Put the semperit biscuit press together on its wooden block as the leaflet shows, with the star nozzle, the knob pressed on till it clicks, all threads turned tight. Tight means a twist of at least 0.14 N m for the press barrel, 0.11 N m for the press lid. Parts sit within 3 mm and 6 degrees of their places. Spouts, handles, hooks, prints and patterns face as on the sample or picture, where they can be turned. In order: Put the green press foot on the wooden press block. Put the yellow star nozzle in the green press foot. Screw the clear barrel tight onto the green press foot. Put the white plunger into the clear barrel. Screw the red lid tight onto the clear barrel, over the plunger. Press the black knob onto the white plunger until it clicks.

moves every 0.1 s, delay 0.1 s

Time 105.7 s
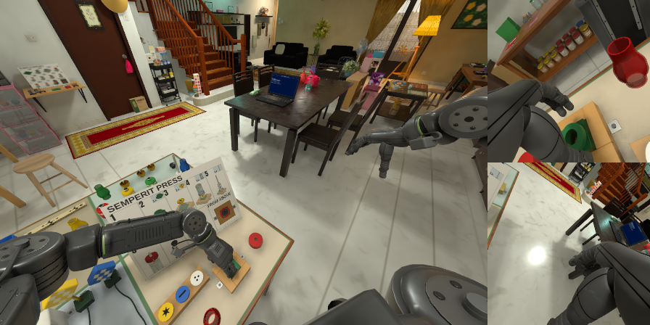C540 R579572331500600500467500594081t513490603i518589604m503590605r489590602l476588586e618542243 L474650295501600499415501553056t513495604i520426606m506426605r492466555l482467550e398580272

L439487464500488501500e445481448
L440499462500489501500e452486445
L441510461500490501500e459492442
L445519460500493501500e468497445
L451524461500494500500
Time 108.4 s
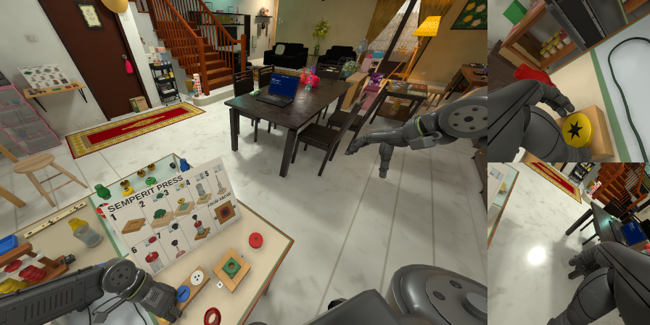C540 R579572331500600500467500594081t513490603i518589604m503590605r489590602l476588586e619542243 L439664272500600499407500536048t513489604i520431606m505427605r492466555l482467550e375579240

Lt500496500i500505500
Lt500496500i500505500
Li500501500
Lt500496500
Li500503500m501502500
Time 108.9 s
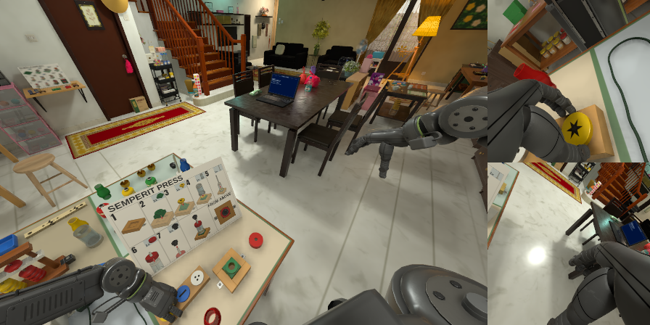C540 R579572331500600500467500594081t513490603i518589604m503590605r489590602l476588586e619542243 L439664272500600499407500536044t513487605i520434606m505426605r492466555l482467550e375579240

Lt500491499i500506499m500505500r500500498l500499498
Lt500490499i499507499l500500498
Lt501489498i499508498m500505499r500500497
Lt502487498i499509499m500504500l500500498
L500495499t502486498i499510499m500504500r500500498
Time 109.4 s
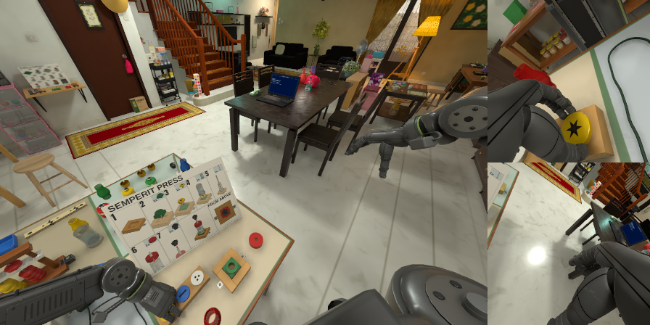C540 R579572331500600500467500594081t513490603i518589604m503590605r489590602l476588586e619542243 L439664272500600499407500536038t512485604i520436605m505432605r492466553l482467548e375579240

L500486498t502485497i499511498m500504499r500500498l501499498
L502473499500498500500t502484497i499513498m500505499r500500498l501499498
L505459501500495500500t502482496i499514497m500505499r500500498e492479493
L510453504500490500500e492477493
L517454508500484500500t503481496r500500498l500500498e494478497
